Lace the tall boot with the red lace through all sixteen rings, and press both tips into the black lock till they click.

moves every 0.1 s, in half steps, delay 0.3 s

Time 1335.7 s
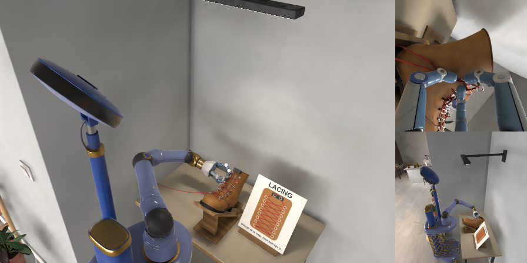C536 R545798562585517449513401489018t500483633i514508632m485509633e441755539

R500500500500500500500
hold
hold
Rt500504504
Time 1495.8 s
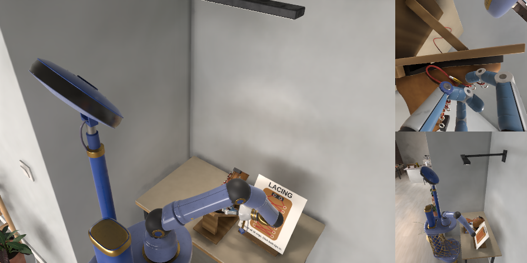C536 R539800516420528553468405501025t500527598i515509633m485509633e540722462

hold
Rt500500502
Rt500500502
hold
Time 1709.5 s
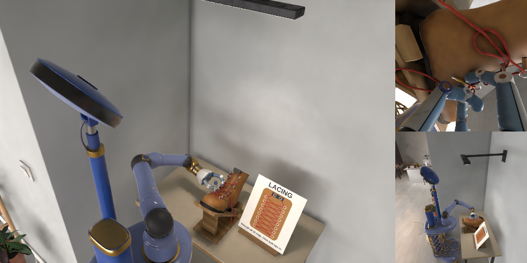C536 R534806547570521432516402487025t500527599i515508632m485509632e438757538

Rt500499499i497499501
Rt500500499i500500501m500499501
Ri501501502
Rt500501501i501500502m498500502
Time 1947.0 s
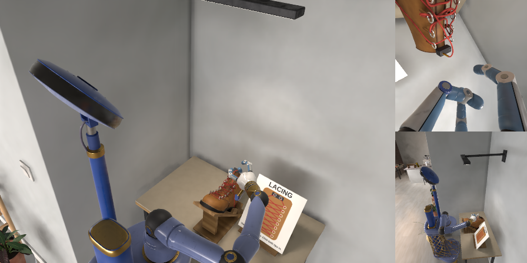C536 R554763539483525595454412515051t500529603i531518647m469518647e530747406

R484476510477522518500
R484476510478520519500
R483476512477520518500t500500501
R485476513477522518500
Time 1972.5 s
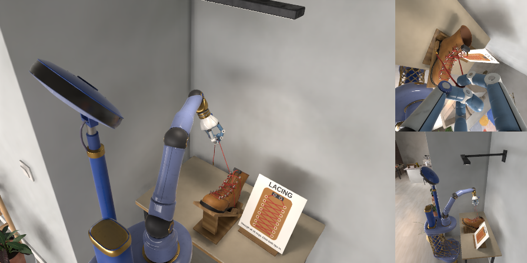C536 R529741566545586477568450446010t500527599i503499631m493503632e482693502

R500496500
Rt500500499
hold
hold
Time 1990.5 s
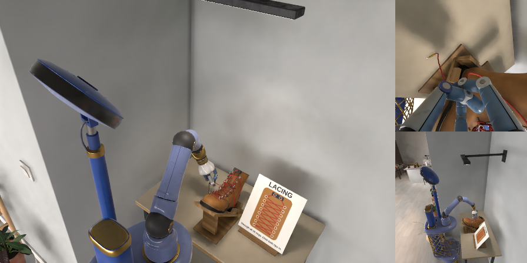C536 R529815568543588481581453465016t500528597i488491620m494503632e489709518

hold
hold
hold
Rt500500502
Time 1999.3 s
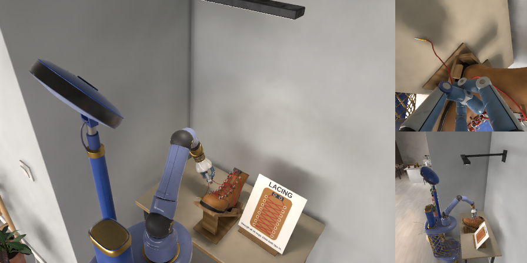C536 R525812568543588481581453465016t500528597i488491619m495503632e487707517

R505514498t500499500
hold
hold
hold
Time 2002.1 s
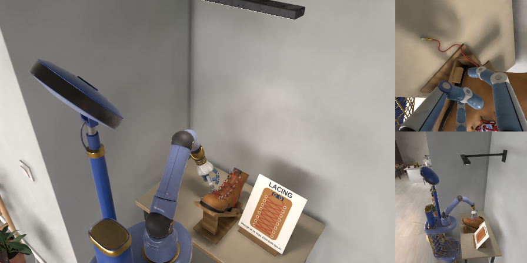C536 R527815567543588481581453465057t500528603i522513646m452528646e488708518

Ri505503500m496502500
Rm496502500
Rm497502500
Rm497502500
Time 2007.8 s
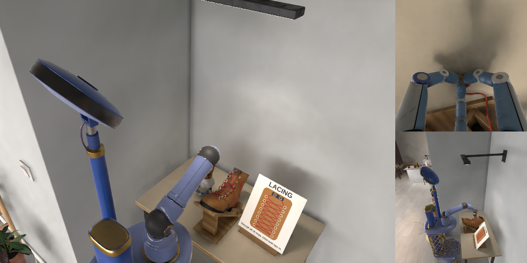C536 R519845576500600500600500498011t500486633i512507632m488507633e515727517

Rt500508497
Rt500510495
Rt500510494
Rt500510494
Rt500509494
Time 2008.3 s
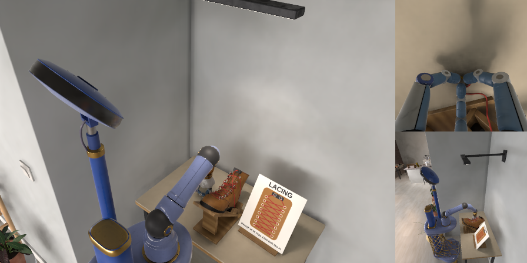C536 R519845576500600500600500498007t500492633i512507632m488507633e515727517

Rt500509493
Rt500509493
Rt500509493
Rt500508493
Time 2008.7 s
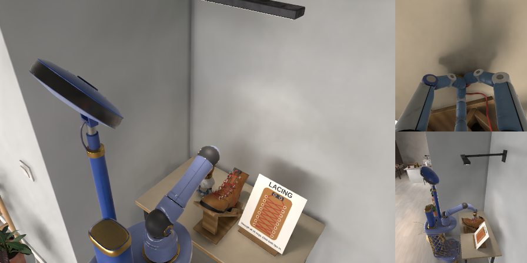C536 R519845576500600500600500498005t500503627i512507633m488508633e515727517

Rt500508492
Rt500507492
Rt500507492
Rt500507491
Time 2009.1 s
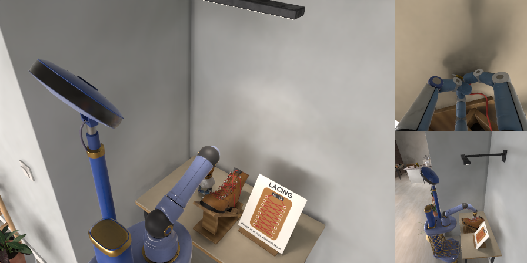C536 R519845576500600500600500498012t500514618i512507633m488507633e515727517

Rt500506491
Rt500506491
Rt500504493
hold
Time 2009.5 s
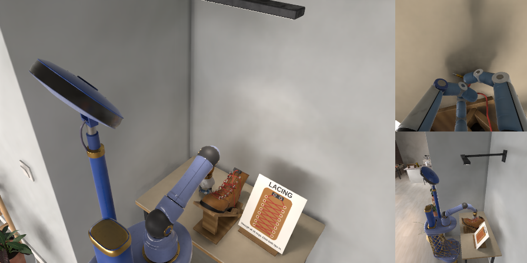C536 R519845576500600500600500498018t500523608i512507633m488507633e515727517

hold
hold
Rt500500501
hold
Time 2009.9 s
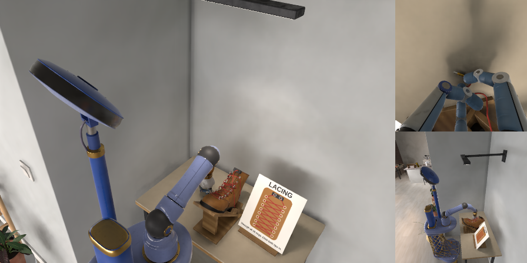C536 R519845576500600500600500498021t500527600i512507633m488507633e515727517

Rt500499498
Rt500499499
Rt500499499
Rt500500499
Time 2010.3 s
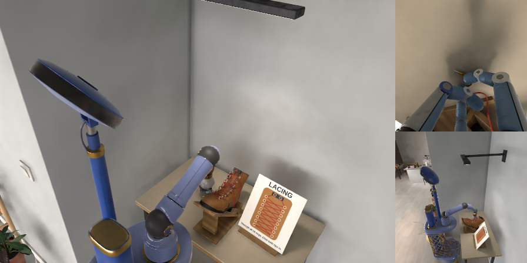C536 R519845576500600500600500498021t500527600i512507633m488507633e515727517

hold
hold
Rt500501501
hold
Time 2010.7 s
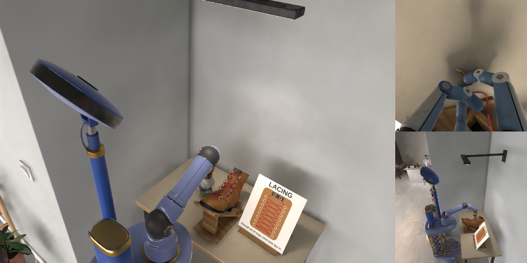C536 R519845576500600500600500498020t500527598i512507633m488507633e515727517

Rt500501502
hold
Rt500499499
Rt500499499
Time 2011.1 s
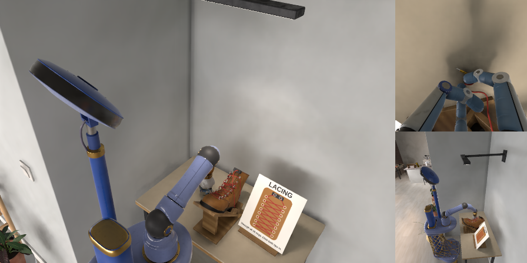C536 R519845576500600500600500498021t500528599i512507633m488507633e515727517

hold
Rt500500499
hold
hold
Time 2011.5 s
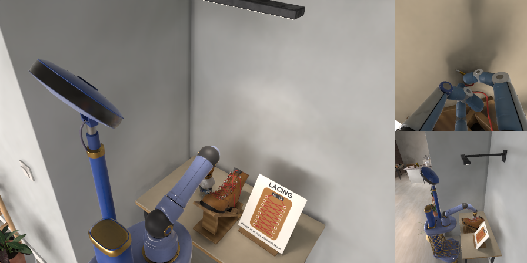C536 R519845576500600500600500498021t500527599i512507633m488507633e515727517

Rt500500501
hold
Rt500501502
hold
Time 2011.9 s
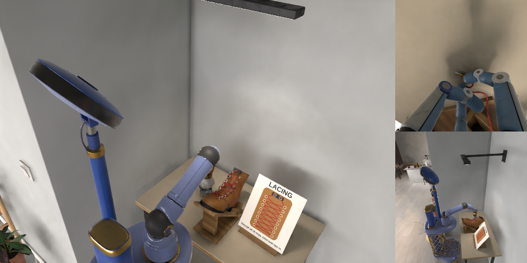C536 R519845576500600500600500498021t500527598i512507633m488507633e515727517

Rt500500499
Rt500499499
hold
Rt500499499
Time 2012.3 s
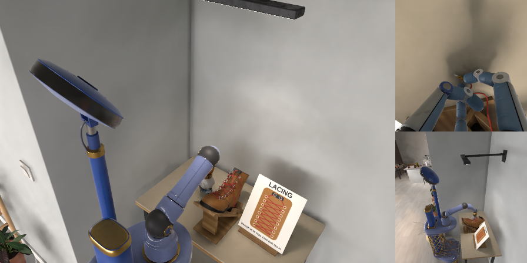C536 R519845576500600500600500498021t500528600i512507633m488507633e515727517

hold
hold
Rt500501501
hold
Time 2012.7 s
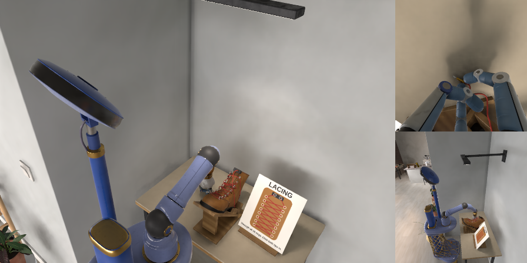C536 R519845576500600500600500498020t500527598i512507633m488507633e515727517

Rt500501502
hold
Rt500499499
Rt500499499
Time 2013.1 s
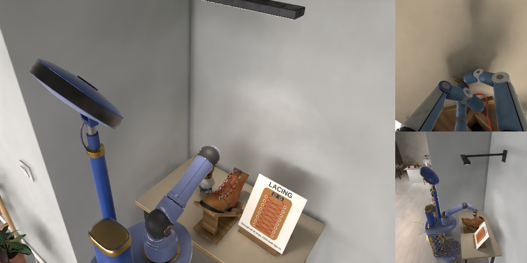C536 R519845576500600500600500498021t500527599i512507633m488507633e515727517

Rt500499499
Rt500500499
hold
hold
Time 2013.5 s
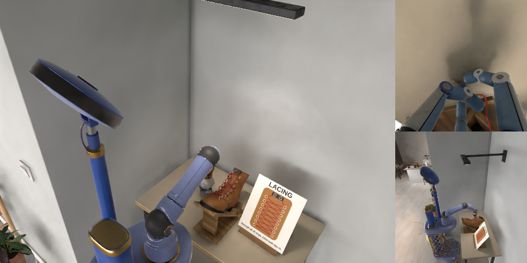C536 R519845576500600500600500498020t500527598i512507633m488507633e515727517

Rt500500501
hold
Rt500501502
hold
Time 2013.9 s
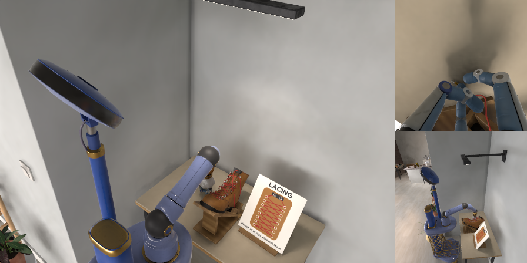C536 R519845576500600500600500498021t500527598i512507633m488507633e515727517

Rt500500499
Rt500499499
hold
Rt500499499
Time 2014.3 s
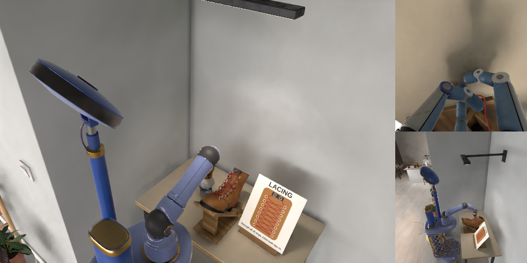C536 R519845576500600500600500498021t500528600i512507633m488507633e515727517

hold
Rt500501500
Rt500501501
Rt500501502
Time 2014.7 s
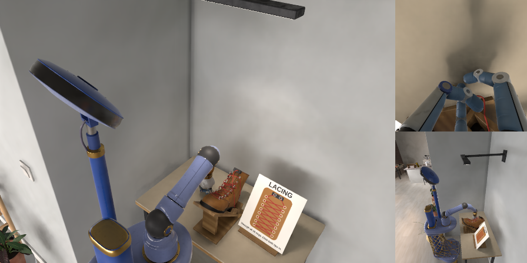C536 R519845576500600500600500498020t500526598i512507633m488507633e515727517

hold
hold
Rt500499499
hold
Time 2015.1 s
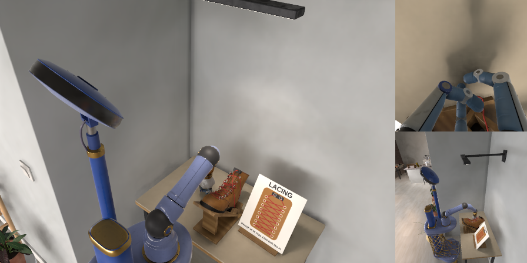C536 R519845576500600500600500498021t500527599i512507633m488507633e515727517

hold
Rt500500499
hold
hold
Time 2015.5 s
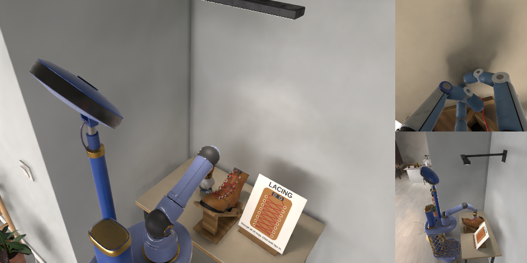C536 R519845576500600500600500498020t500527598i512507633m488507633e515727517

Rt500500501
hold
Rt500501502
hold
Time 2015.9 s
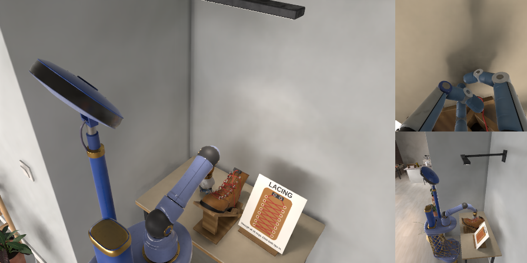C536 R519845576500600500600500498021t500527598i512507633m488507633e515727517

Rt500500499
Rt500499499
hold
Rt500499499
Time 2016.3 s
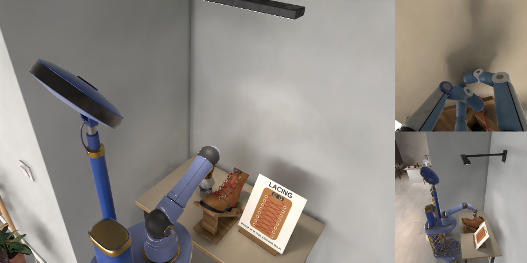C536 R519845576500600500600500498021t500528600i512507633m488507633e515727517

Rt500500499
hold
Rt500501501
Rt500501502
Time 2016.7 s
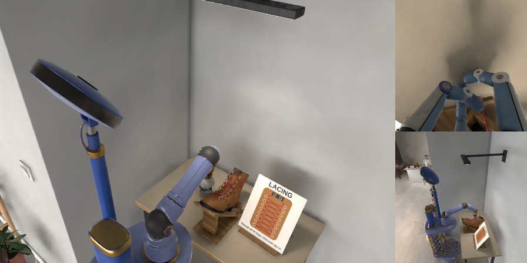C536 R519845576500600500600500498020t500527598i512507633m488507633e515727517

hold
hold
Rt500499499
hold
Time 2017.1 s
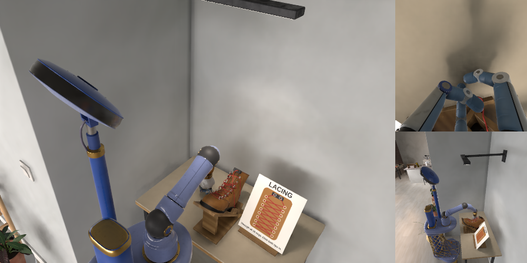C536 R519845576500600500600500498021t500527599i512507633m488507633e515727517

hold
Rt500500499
hold
hold
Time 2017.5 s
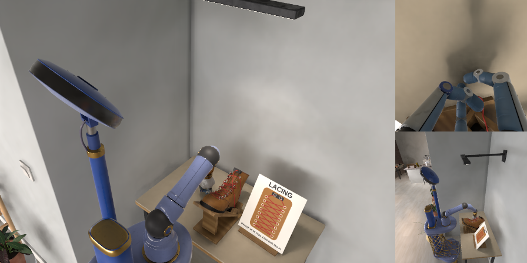C536 R519845576500600500600500498020t500527598i512507633m488507633e515727517

Rt500500501
hold
Rt500501502
hold
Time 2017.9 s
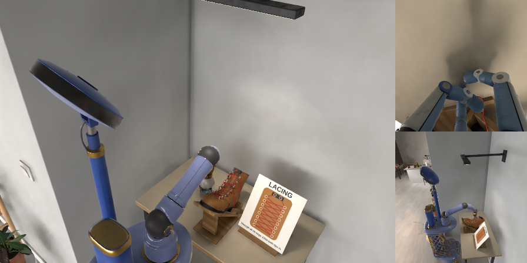C536 R519845576500600500600500498021t500527598i512507633m488507633e515727517

Rt500500499
Rt500499499
hold
Rt500499499
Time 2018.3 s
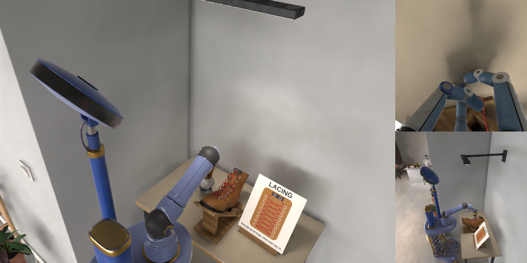C536 R519845576500600500600500498021t500528600i512507633m488507633e515727517

Rt500500499
Rt500501500
hold
Rt500501502
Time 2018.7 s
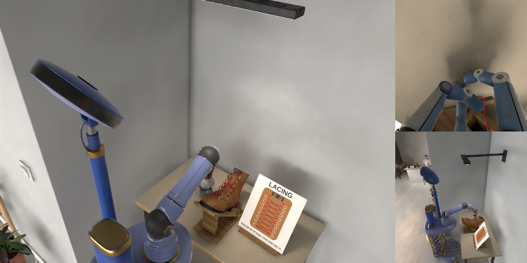C536 R519845576500600500600500498020t500527598i512507633m488507633e515727517

hold
hold
Rt500499499
Rt500499499
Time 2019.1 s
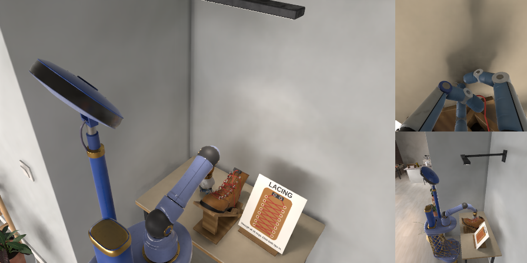C536 R519845576500600500600500498021t500528599i512507633m488507633e515727517

hold
Rt500500499
hold
hold
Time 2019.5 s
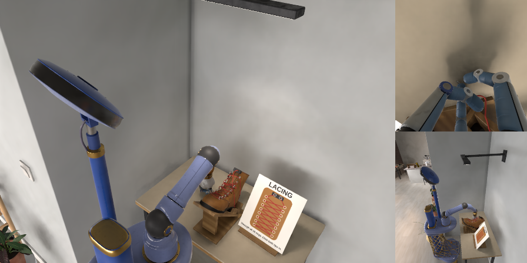C536 R519845576500600500600500498021t500527599i512507633m488507633e515727517

Rt500500501
hold
Rt500500502
hold
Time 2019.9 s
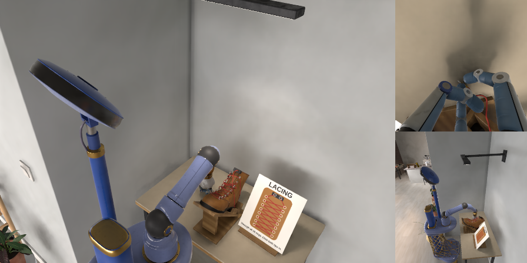C536 R519845576500600500600500498021t500527598i512507633m488507633e515727517

Rt500500499
hold
hold
Rt500499499
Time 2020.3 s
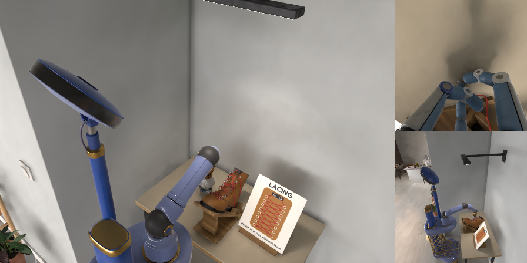C536 R519845576500600500600500498021t500527600i512507633m488507633e515727517

hold
Rt500500501
hold
hold
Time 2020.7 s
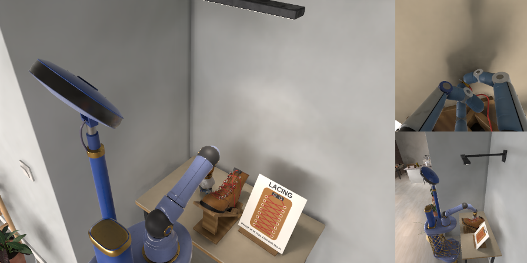C536 R519845576500600500600500498020t500527598i512507633m488507633e515727517

R500502491t500501502
R499504482t500501501
R502504477t500500498
R502504477t500499499
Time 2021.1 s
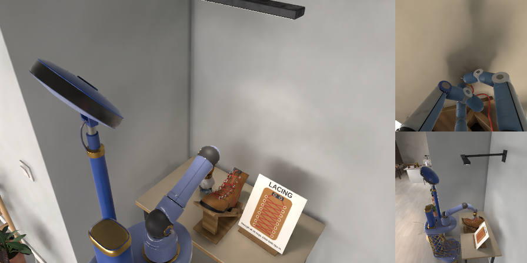C536 R519845576500600500600500499021t500527599i512507633m488507633e515727517

R501504478t500499499
R500504480t500499499
R501502487t500500499
hold
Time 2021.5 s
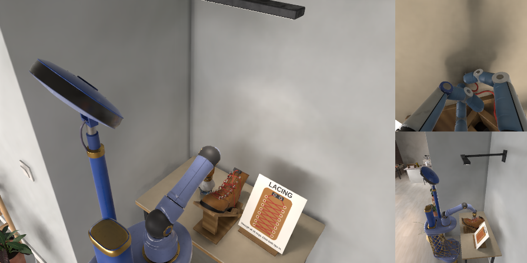C536 R519846572500600500600500499021t500527598i512507633m488507633e516725515

Rt500501501
Rt500501502
hold
hold
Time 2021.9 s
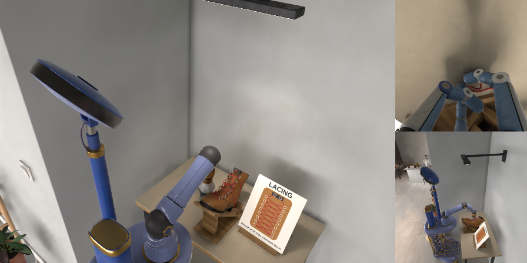C536 R519846569500600500600500499021t500527598i512507633m488507633e517724514

Rt500499499
Rt500499499
Rt500499499
Rt500500499
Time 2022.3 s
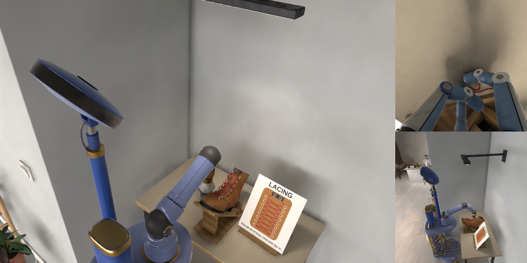C536 R519846569500600500600500499021t500528600i512507633m488507633e517724514

hold
hold
Rt500500501
Rt500500502
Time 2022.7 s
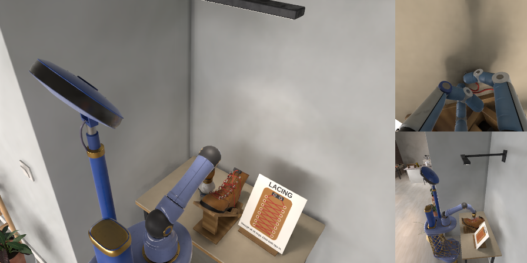C536 R519846569500600500600500499021t500527598i512507633m488507633e517724514

Rt500501502
hold
Rt500500498
Rt500499499
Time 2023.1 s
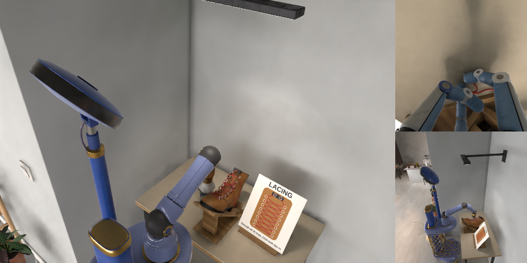C536 R519846569500600500600500499021t500527599i512507633m488507633e517724514

hold
Rt500499499
Rt500500499
Rt500501500
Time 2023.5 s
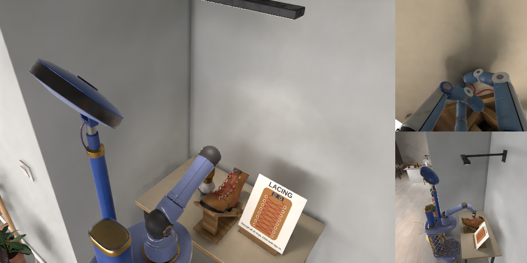C536 R519846569500600500600500499021t500527598i512507633m488507633e517724514

hold
Rt500500502
Rt500500502
hold
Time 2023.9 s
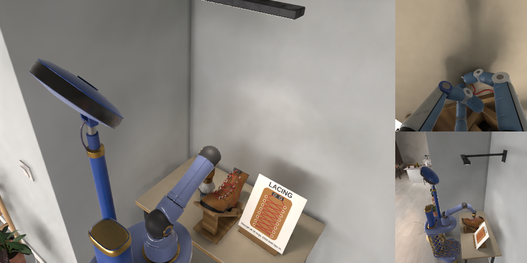C536 R519846569500600500600500499021t500528598i512507633m488507633e517724514

Rt500500498
Rt500499499
Rt500499499
Rt500499499
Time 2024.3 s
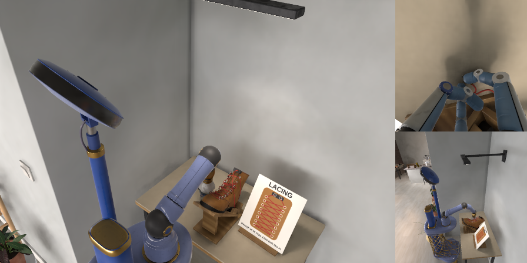C536 R519846569500600500600500499021t500527600i512507633m488507633e517724514

Rt500500499
hold
Rt500501501
hold
Rt500501502
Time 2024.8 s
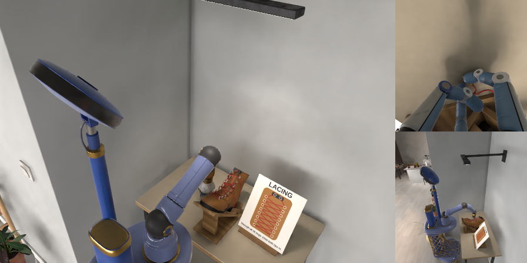C536 R519846569500600500600500499020t500527598i512507633m488507633e517724514

hold
Rt500499499
Rt500499499
Rt500499499
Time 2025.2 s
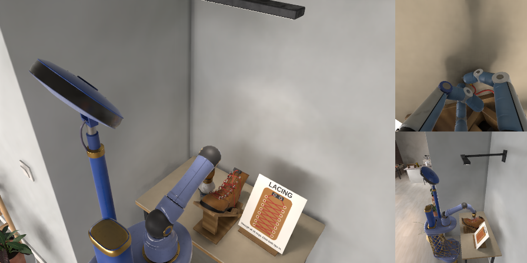C536 R519846569500600500600500499021t500528599i512507633m488507633e517724514

Rt500500499
hold
hold
Rt500500501
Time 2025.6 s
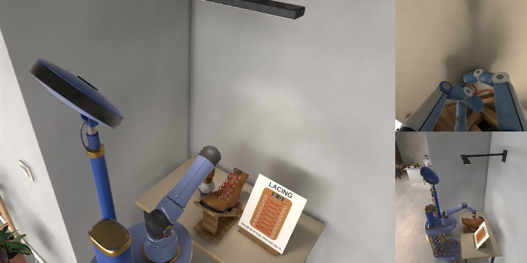C536 R519846569500600500600500499020t500527598i512507633m488507633e517724514

hold
R504492502500510500500t500501502
R508482501500524500500e504494491
R513476501500534500500t500500499e505490489
